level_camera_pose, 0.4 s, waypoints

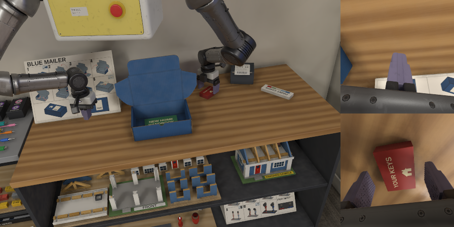R 123 786 1314, 0 100 0, 73 0 -68, 84. L -409 692 1013, 0 100 0, -98 0 18, 0. Base. Camera 824, -5 58 82, 100 9 0
R531696578500600500573500432084 L398673503500600500402500518000 B500500500

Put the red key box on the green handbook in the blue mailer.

R531702579500600500574500433084
